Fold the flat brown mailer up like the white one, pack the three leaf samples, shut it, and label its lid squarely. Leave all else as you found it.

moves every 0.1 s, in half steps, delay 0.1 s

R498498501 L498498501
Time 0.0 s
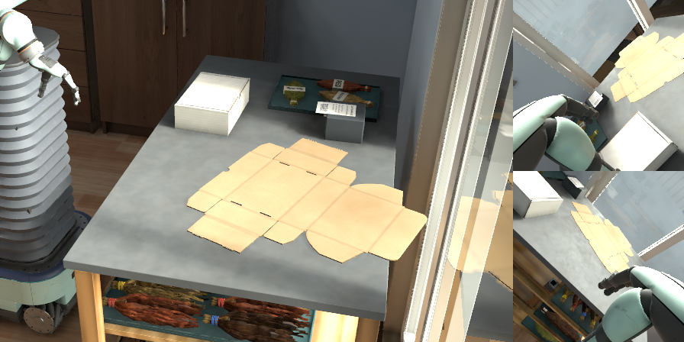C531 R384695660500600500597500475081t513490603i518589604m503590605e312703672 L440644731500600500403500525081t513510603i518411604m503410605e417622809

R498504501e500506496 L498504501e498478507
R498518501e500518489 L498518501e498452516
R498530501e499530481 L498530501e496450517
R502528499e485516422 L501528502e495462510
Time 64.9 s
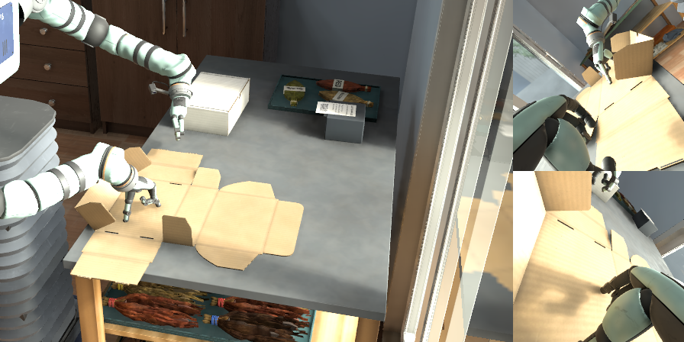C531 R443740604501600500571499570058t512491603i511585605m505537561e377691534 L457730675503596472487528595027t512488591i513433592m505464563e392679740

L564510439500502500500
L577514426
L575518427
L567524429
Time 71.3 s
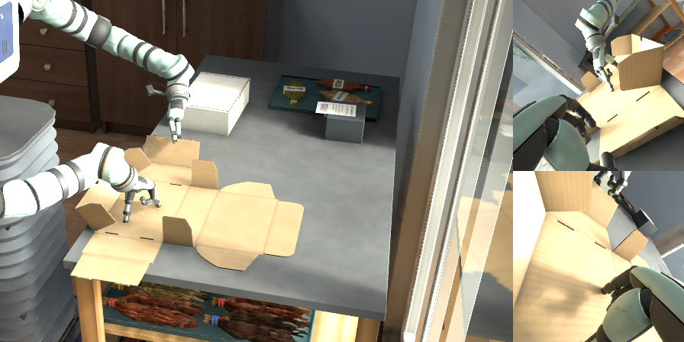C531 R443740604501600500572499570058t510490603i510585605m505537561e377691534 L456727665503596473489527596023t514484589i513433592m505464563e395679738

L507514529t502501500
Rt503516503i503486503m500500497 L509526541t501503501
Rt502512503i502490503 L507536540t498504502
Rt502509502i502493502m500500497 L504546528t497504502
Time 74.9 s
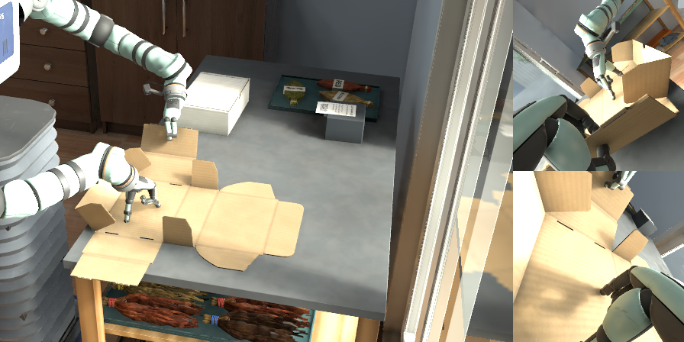C531 R443740604501600500572499570057t510491603i510583605m505537558e377691534 L454723659502597475491525596000t514473590i517461589m505461554e397678738

Rt503506502i503499501 L488450423520500503500
Rm500500501 L487462415519500504500
Rt503505502i503500501 L487476415514500503500
Rt502504501i502500500m500500502 L488490423509500501500t502492496i501502498
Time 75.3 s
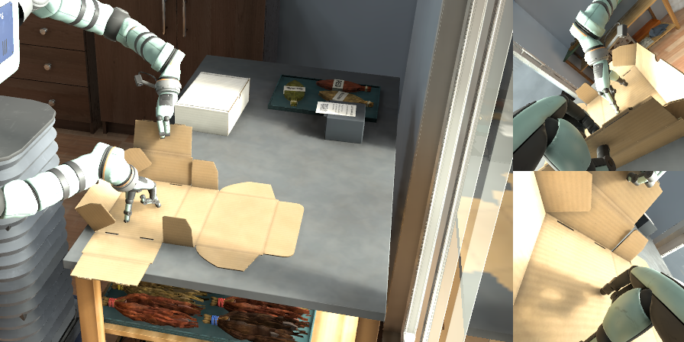C531 R443740604501600500572499570056t510491604i510584605m505537557e377691534 L451714644501600491491510599000t513474591i517461589m505461554e410671733

Rt502503501m500500502 L489500438504500500500t501497499i500501500m500500499
Rt502505502i502498501 L492504456503500501500t500500499i500499501m500500499
L498494484t500501499i499498501m500500499
Rt502505502i502499501 L502478512494500500500t501501499i500497501m500501499
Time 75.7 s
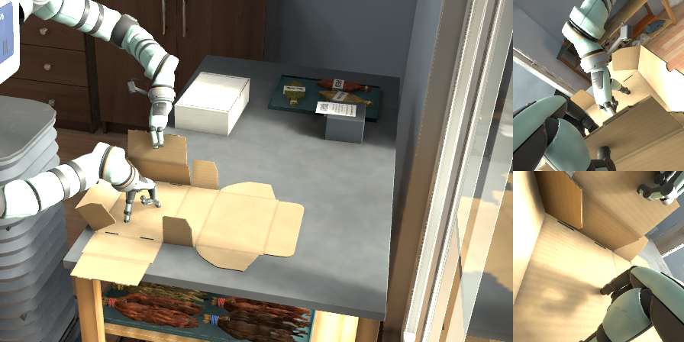C531 R443740604501600500571499570056t510491604i510584605m505537559e377691534 L449714633501600495491505599002t513476592i517462589m505460554e417673723

Rt502507502i502496501m500500499 L507452534483500500500t501501499i499497501m500501499
Ri502495501m500500498 L513434540478500500500t501501498i499497501
Rt502508502 L543454522491504499500t500506498i498487501m500500501
Rm500500498 L574486497506508500500t500510499i498483501m500501503
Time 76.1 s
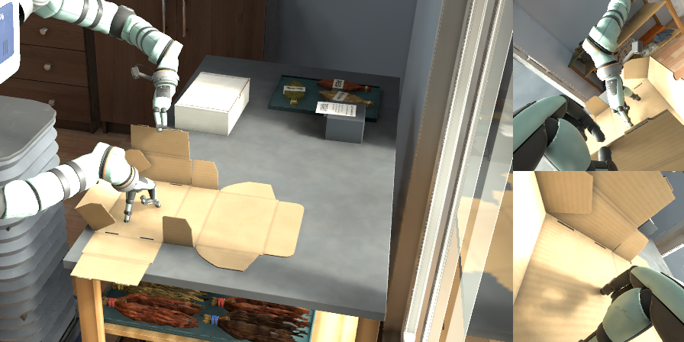C531 R443740604501600500572499570056t510491604i510584605m505537558e377691534 L452704639501599485492515598006t513478591i516458590m505461554e414669730

L585506482513508501500t500508500m500502506
Rt503507502i503497501 L583518481513508501500t500502500m500501505
Rt502506502i502499501 L574534487513506499500t500497500m500501504
Rt502505501i502500500m500500501 L567550490510504498500t501495500m500501504
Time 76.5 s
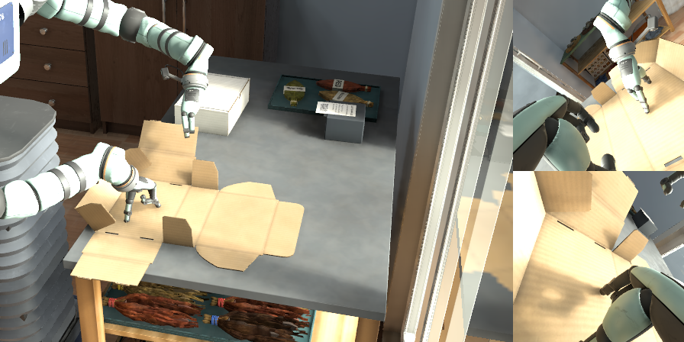C531 R444740604501600500571499570056t511491604i511583605m505537556e377691534 L472708636499600494498506600020t513485590i514442591m505462559e426666715

Rt502504501m500500502 L561560492510504498500t501496500i500499500
Rt502505502i502499501 L555562492510504498500
Rt502504502m500500502 L532540494
Ri502500500 L510514498t500499500
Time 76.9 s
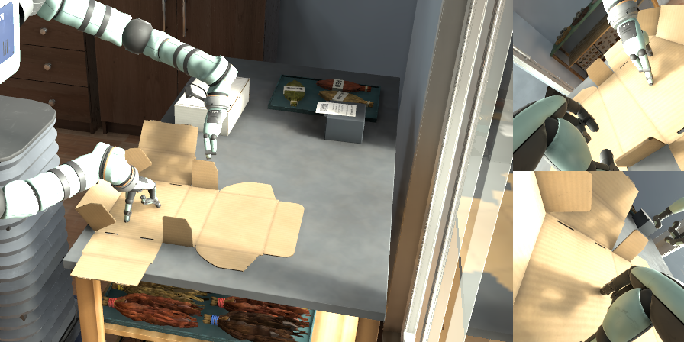C531 R443740604501600500571499570056t510491604i511584605m505537558e377691534 L482719634499600499501501600016t514481590i514441591m505463562e429668703

Ri502498501
Ri502498501
Ri502498501
Rt502503501i502499500m500500501
hold
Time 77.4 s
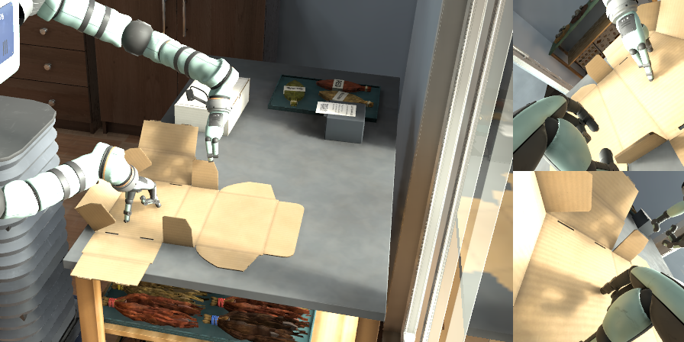C531 R443740604501600500571499570057t510491604i511585605m505537559e377691534 L483720634500600500501500600016t514480590i514441591m505463562e429669702

Ri502500500 L501500502
Rt502503501m500500501
L500498500
Rt502503501m500500501
hold
Ri502501500 L501512502
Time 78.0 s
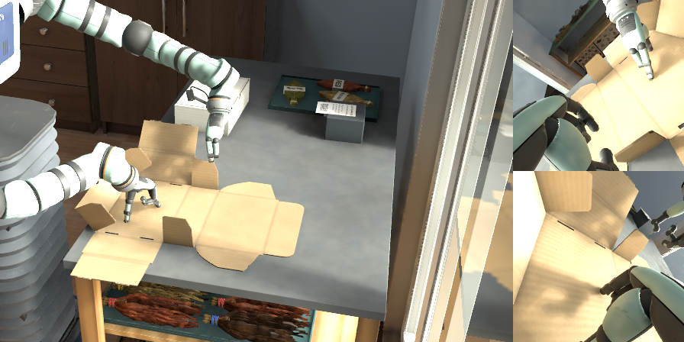C531 R443740604501600500571499570057t510491603i511584605m505537560e377691534 L483720634500600500501500600016t514480590i514441591m505463562e429669702

L503536507500502500500
L502550506
Rm500500501 L501546502
L499530498
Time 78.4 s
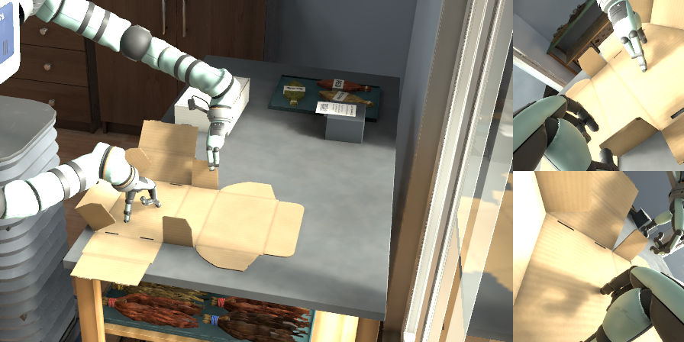C531 R443740604501600500571499570057t510491603i511584605m505537561e377691534 L483728635499600500502500600016t514480590i514441591m505463562e428672700

L499512498
hold
L500498500
Lt500496500i500505500
hold
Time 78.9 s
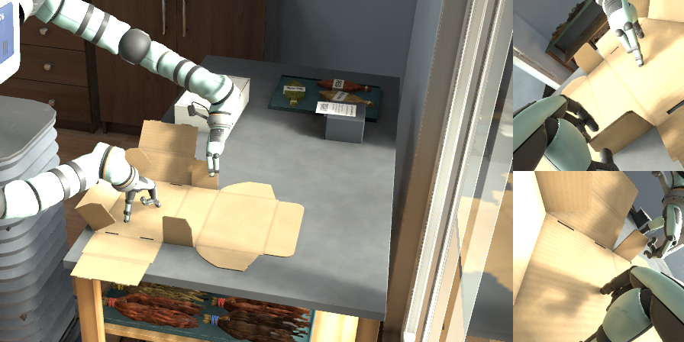C531 R443740604501600500571499570057t510491604i511584605m505537562e377691534 L483731635500600500502500600015t514480590i514441591m505463562e428673698

hold
Lt501497500i501505500
Li501505500
Lt500498500
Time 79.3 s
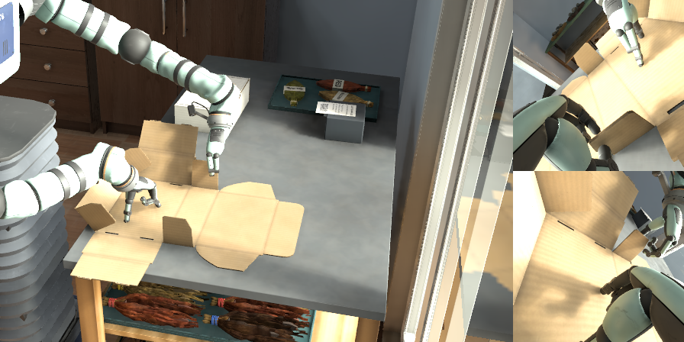C531 R443740604501600500571499570057t510491604i511584605m505537562e377691534 L483731635500600500502500600008t514476590i515447591m505463562e428673698

Lt500498500i500505500
Lt500497500i500505500
Lt500497500
Lt500497500i501505500
